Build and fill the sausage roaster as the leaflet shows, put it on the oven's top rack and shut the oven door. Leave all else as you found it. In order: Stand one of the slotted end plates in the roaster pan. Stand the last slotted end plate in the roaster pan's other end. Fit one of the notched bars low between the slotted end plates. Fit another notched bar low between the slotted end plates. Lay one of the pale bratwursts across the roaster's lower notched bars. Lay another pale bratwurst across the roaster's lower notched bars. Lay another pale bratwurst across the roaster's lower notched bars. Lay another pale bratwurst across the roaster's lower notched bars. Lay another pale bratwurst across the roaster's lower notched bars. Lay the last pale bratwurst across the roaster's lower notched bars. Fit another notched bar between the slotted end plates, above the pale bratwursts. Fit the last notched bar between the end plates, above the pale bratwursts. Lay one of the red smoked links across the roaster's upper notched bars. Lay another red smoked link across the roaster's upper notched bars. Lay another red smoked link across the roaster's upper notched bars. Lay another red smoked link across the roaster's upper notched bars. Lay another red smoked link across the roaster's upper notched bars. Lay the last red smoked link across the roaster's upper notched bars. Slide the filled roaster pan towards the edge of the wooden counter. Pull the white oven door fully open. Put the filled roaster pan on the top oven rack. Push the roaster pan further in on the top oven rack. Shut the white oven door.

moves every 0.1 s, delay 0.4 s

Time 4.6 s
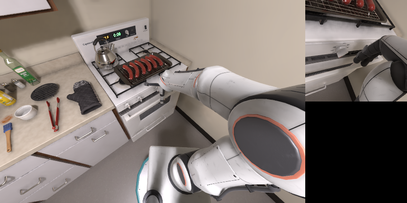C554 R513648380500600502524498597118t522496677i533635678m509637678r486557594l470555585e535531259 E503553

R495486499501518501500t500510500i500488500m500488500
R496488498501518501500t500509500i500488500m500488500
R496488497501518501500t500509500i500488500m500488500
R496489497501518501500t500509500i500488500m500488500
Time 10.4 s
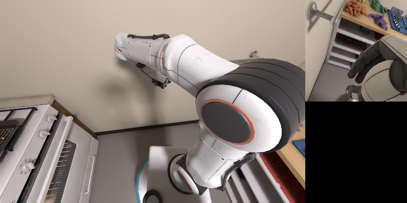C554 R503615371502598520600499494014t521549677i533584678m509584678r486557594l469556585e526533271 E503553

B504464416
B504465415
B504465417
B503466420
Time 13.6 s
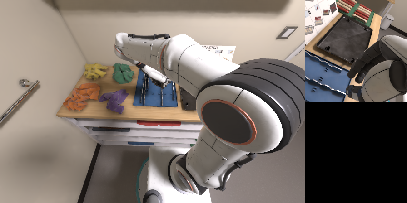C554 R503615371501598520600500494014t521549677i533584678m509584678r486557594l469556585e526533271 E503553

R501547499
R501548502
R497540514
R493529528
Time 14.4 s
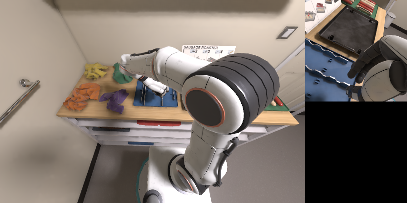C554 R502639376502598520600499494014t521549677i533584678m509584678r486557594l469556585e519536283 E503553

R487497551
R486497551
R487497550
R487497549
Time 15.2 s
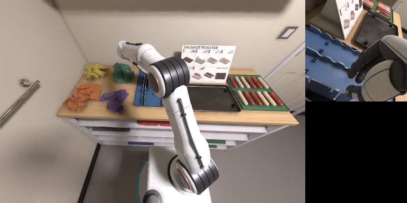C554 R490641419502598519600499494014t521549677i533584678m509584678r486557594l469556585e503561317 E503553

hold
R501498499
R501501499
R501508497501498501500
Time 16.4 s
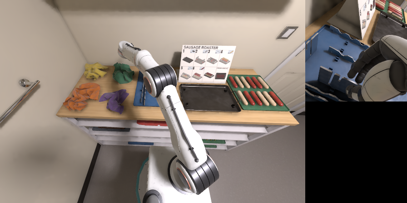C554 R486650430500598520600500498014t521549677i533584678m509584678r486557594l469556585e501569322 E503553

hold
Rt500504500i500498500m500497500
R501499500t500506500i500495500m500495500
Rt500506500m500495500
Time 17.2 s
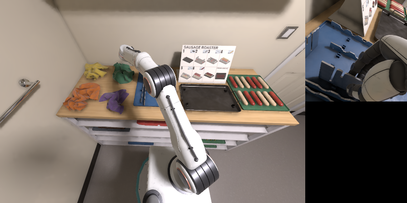C554 R486653430500598520600500497004t521555677i533580678m509579678r486557594l469556585e501569323 E503553

R501499500t501511496i499497498m500496497r500500497l501500498
R501499500t502516495i499495498m500493497r500500496l501501496
R501496500t502516495i498493498m499492497r500500496
R501484497i498492497r500500496l501501496
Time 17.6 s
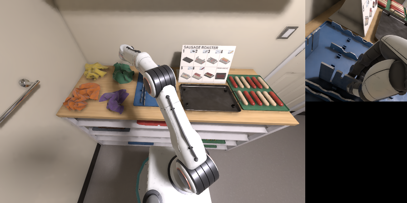C554 R486653430500598520600500497001t521554677i534577678m509577678r486557594l469556585e500570323 E503553

R501470495r500500496l501501497
R501456495r500500496l500501497
R503452497r499501496l500500497
R515459495r499501496l500501497
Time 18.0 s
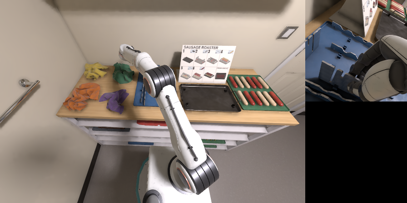C554 R487651430500598520600500497000t521557677i533577678m509577678r486557589l470557580e501569323 E503553

R529471491
R542484488r500501497l500501497
R549494486
R552499484r500502498l500501498
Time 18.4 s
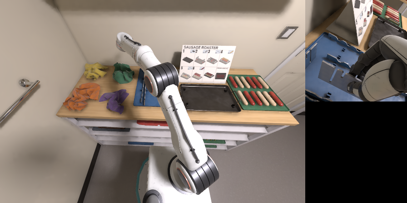C554 R489632429500598521600500498000t521557677i533577678m509577678r486558584l470558576e504563319 E503553

R552498484
R552497484
R551498484t501515495r499502499
R551499485
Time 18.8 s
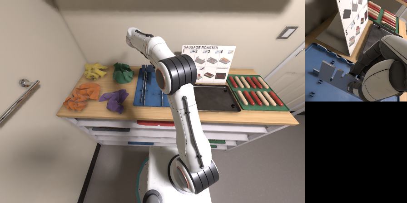C554 R509629423500598521600501498000t521557677i533577678m509577678r486559581l469559573e514551310 E503553

R552499484
R552498484
R551498485
R552498485
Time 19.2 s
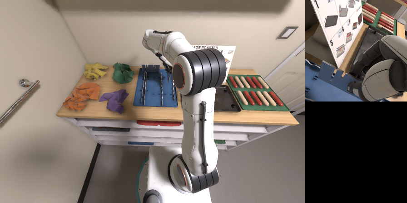C554 R534629416499598521600501498000t521557677i533577678m509577678r485561580l469560573e524543301 E503553

R551498485
R551498484
R551499484
R550499484
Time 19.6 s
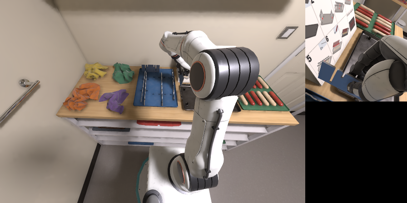C554 R554629410499598521600501498000t521557677i533577678m509577678r485561580l469560573e531539294 E503553

R551498485
R551498485
R550498485501501500500
R550499485
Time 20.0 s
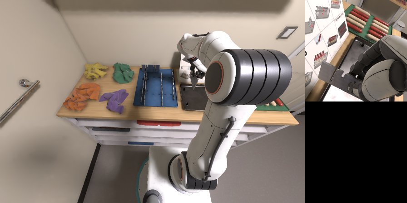C554 R577629404499598520600501498000t521557677i533577678m509577678r485561580l469560573e536536288 E503553

R552498485
R551498485
R551498485
R550498485
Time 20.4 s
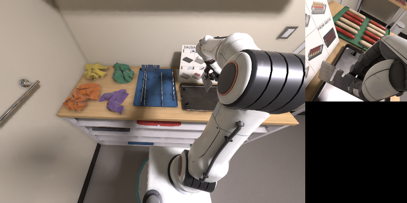C554 R602629397498598521600502498000t521557677i533577678m509577678r485561580l469560573e541535285 E503553

R552498485
R552499485
R550501486
R538514488
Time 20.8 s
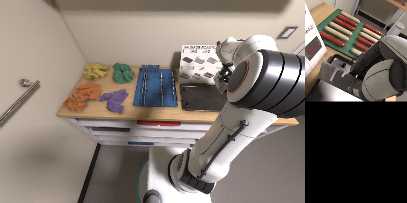C554 R622629391499598521600502498000t521557677i533577678m509577678r485561580l469560573e546536284 E503553

R527528491
R513535496
R503531499
R498517500
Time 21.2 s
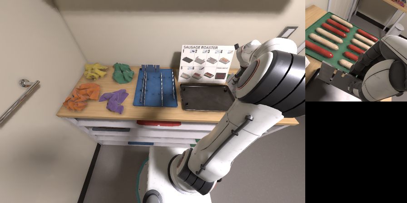C554 R642631385498598521600502498000t521557677i533577678m509577678r485561580l469560573e553538287 E503553

R498505500
hold
hold
hold
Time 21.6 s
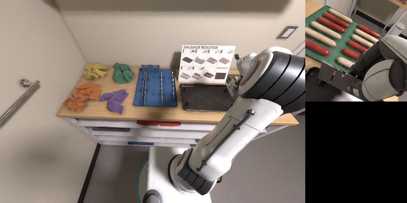C554 R646644384499598521600502497000t521557677i533577678m509577678r485561580l469560573e557540290 E503553

R499498499
R498498499
hold
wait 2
R499500497498500498500
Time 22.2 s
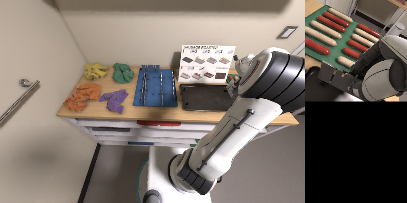C554 R646644384500598521600501497000t521557677i533577678m509577678r485561580l469560573e557540290 E503553

R499503496495500496500
R500505496495499496500
R500506497496499497500
R500509497
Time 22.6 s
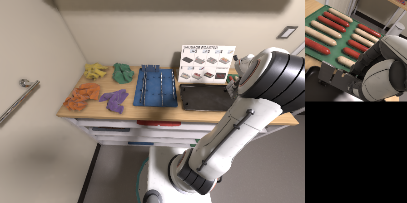C554 R646644384501598520600500497000t521557677i533577678m509577678r485561580l469560573e557540290 E503553

R499511499
R499508500
R499502502
R499499502
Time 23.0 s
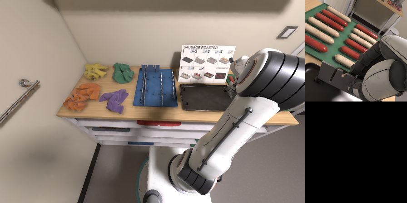C554 R646649383505599514600495498000t521557677i533577678m509577678r485561580l469560573e557541292 E503553

R500500501
R500502500501500499500
R499504498503500499500
R499505496504500500500
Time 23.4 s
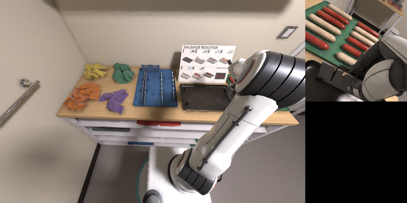C554 R646650383505599514600495498000t521557677i533577678m509577678r485561580l469560573e558542294 E503553

R500504495504500500500
R499503496503500500500
R499501497
R499501497
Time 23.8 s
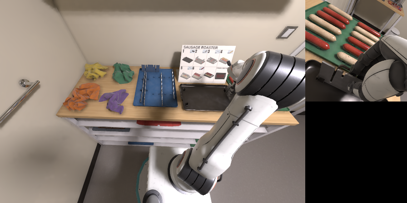C554 R646653383505598518600495498000t521557677i533577678m509577678r485561580l469560573e558542293 E503553

hold
hold
hold
Rt501507498i499496499m500496498
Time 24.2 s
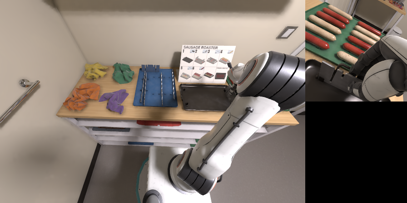C554 R646653382505598520600495498000t521557677i533577678m509577678r485561580l469560573e558541292 E503553

R500500499t499500500i500499500m500499500
Rt500499500i500501500m500501500
R499499499t500499500i500502500m500502500
Rt500499500i500503500m500503500
R499495499t500498500i500503500m500503500
R500482499t500494500i500505500m500506500r500497504l501497503
R498468500r501496505l500498504
R487466504500497500500i500502500r500498509l501497507
R475474510499493500500r500499507l501499505
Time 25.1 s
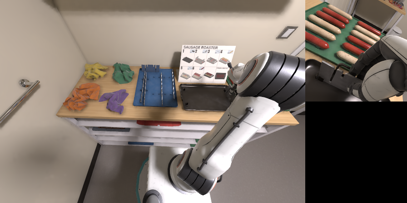C554 R646653382505598520600495498005t521554677i533581678m509580679r485561580l469560573e557541292 E503553

R463487515498489499500r500500504
R454496518498487499500r500500503l501500502
R450501519498486499500r500500503l500500502
R451501520499486500500r500500503l500500502
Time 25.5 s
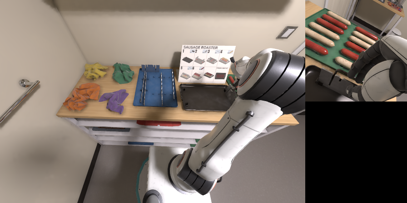C554 R642641384505598520600495501015t521549677i533584678m509585679r486557587l469556579e552538287 E503553

R451502520499486500500m500499500r500500502l500500502
R451501519498486500500
R449501519498485500500r500500501l501499502
R449501520499485500500
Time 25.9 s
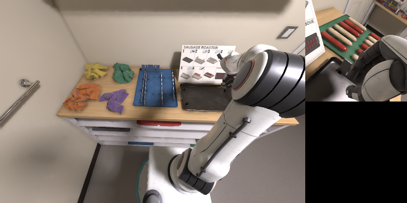C554 R622640392504598517598493521015t521549677i533584678m509585679r486557592l469556582e546536284 E503553

R450502520499486501500
R451501520498486501500
R452501520499486500500
R451501519499486500500
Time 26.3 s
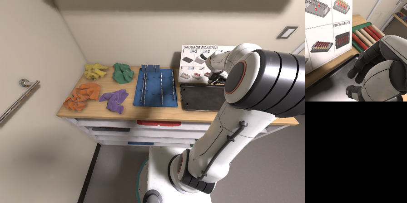C554 R600640401502599515591492542014t521549677i533584678m509584679r486557594l470555584e542535284 E503553

R451500519499486501500
R450499520498485501500
R450499520498485500500
R451499520499486500500
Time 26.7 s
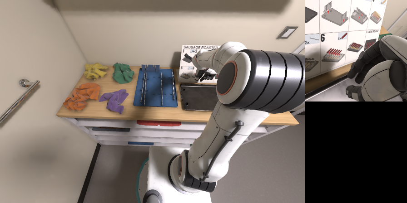C554 R578641410501599512580492560014t521549677i533584678m509584679r486557594l470555585e539536286 E503553

R450499520499486500500
R451498521499486500500
R454498523499486501500
R455498527499487501500
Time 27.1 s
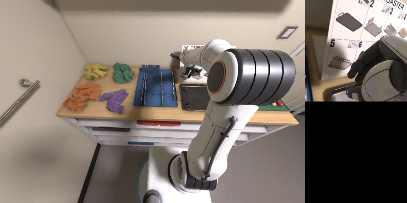C554 R554641420499600508563494578014t521549677i533584678m509584679r486557594l470555585e535537291 E503553

R459498531499488500500
R459498534499488500500
R461498534500488501500
R461497535500488501500
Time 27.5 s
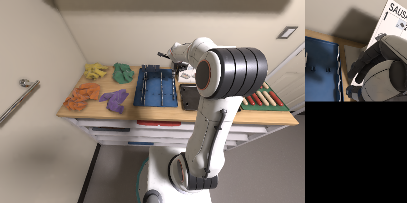C554 R535641429499600506547495588014t521549677i533584678m509584679r486557594l470555585e531541299 E503553

R461497535500489500500
R461498535500489500500
R463498534500489501500
R465498532500490501500
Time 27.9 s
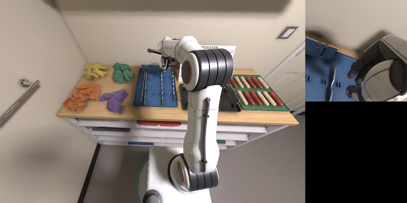C554 R516641444499600503530498595014t521548677i533584678m509584679r486557594l470555585e526550312 E503553

R469498529501491500500
R474498524501492501500
R485498515501495501500
hold
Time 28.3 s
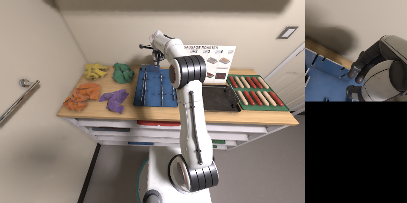C554 R497640461500600499512501599014t521548677i533584678m509584679r486557594l470555585e520565326 E503553

R502498500
hold
hold
hold
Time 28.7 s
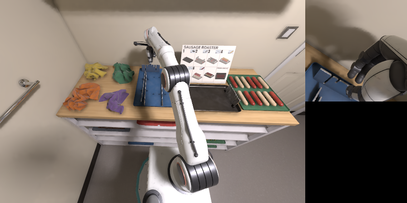C554 R489640467501600499504501600014t521549677i533584678m509584679r486557594l470555585e517576333 E503553

R502499500
R503499499
hold
R502499499
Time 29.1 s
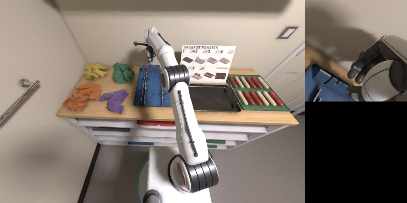C554 R489640468500600500504500600014t521548677i533584678m509584679r486557594l470555585e517575333 E503553

hold
hold
R503508498
R505518498
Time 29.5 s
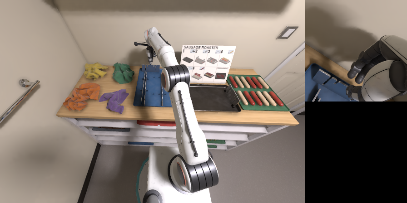C554 R490640468500600500504500600014t521548677i533584678m509584679r486557594l470555585e517575333 E503553

R504523498
R502520499
R501518499
R501515498
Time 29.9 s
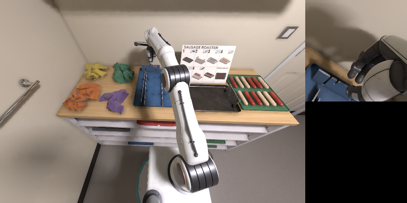C554 R491643468500600500504500600014t521548677i533584678m509584679r486557594l470555585e518575333 E503553

R501509498
R501501499
hold
hold
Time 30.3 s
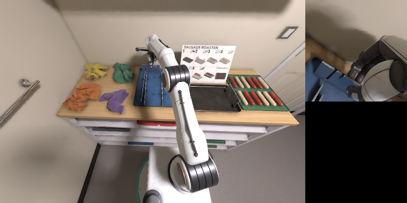C554 R491652468500600500504500600014t521548677i533584678m509584679r486557594l470555585e518576334 E503553

Rt500504500i500497500m500496500
R500499499t500506500i500495500m500494500
R499499499t500506500i500494500m500494500
Rt500506499i500494499m500494499
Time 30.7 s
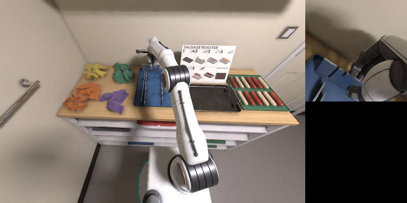C554 R491653468500600500504500600014t521548677i533584678m509584679r486557594l470555585e518576334 E503553

R500498499t500506499i500494499m500495499
R499498499t501504498i500499499m500498498
Rt501510497i499497499m500496498r500500497l500501497
Rt502515495i498495498m499493497r500500496l501500496
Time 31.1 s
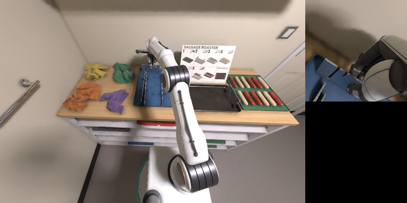C554 R491654468500600500504500600002t521554677i533578678m509578679r486557594l470555585e518576334 E503553

R500498499t501515495i498493498m499493497r500500496l501501496
R500496499i499492497m499492496r500500496l501501496
R502485499i499492497r500500496
R506471498r500501496l500501497
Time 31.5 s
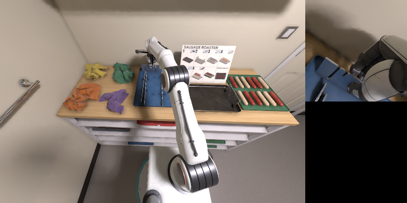C554 R490654468500600500504500600000t521556676i533578678m509577678r486557591l470556582e517576334 E503553

R509460494500497501500r500501496l500501497
R512459487500493501500
R519473478500489500500r500501496l500501497
R525489471499485500500
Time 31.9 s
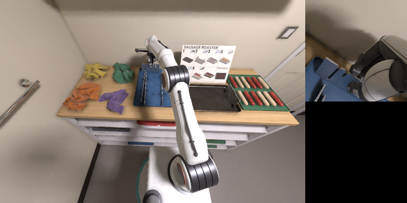C554 R491645467500600500503500600000t521556676i534577678m508576678r486558586l470557577e518575333 E503553

R528499467499483500500r499501497l500501497
R529499467500482501500
R529499466499482501500r499502498l500501499
R529499467498482501500
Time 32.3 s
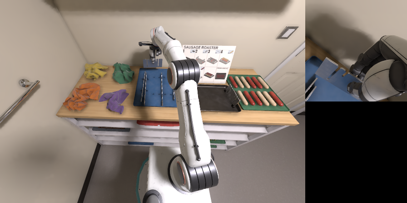C554 R498636459500600500488500599000t521556676i534577678m508576678r486559582l469558574e524562325 E503553

R528500467498482501500
R528500466499482501500
R528500466499483501500
R529499467498483501500
